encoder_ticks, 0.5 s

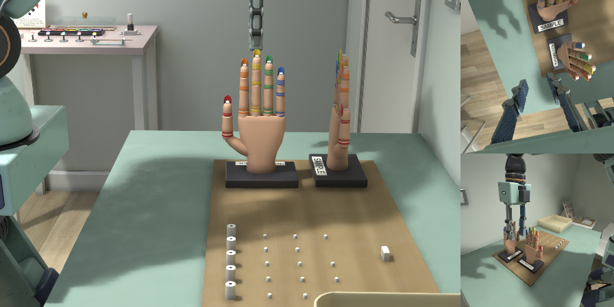R joints -34 38 26 71 -16 74 55, 411 441 271, 0 0 -100, 7 -100 0, 44. Torso joints 354. Base. Camera 456 -952 546, -6 93 -35, 100 7 0
1667,2481,2348,2858,1862,2895,2678,44,354,0,0,2048

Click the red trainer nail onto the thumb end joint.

done
